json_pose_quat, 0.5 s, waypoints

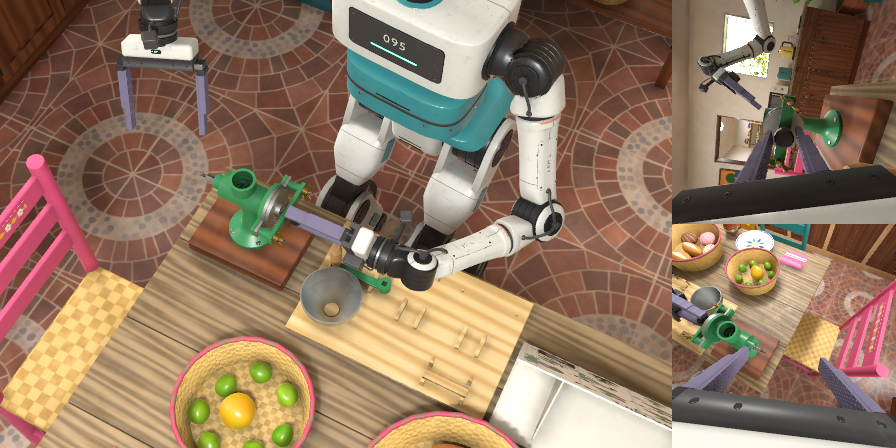R 477 -293 279, 43 25 -87, 44 -90 -5, 128. L 458 -19 164, 11 -99 -2, -31 -1 -95, 41. Base. Camera 1127 524 1664, -41 -27 -87, -55 84 -1
{"right": {"position": [0.477, -0.293, 0.279], "rotation": [0.080, -0.943, -0.211, -0.244], "gripper": 0.128}, "left": {"position": [0.458, -0.019, 0.164], "rotation": [0.072, 0.149, -0.698, 0.696], "gripper": 0.041}, "base": [0.000, 0.000, 0.000]}

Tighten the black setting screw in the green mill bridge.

{"right": {"position": [0.477, -0.292, 0.279]}, "left": {"position": [0.458, -0.020, 0.164], "rotation": [0.247, 0.320, -0.639, 0.654]}}
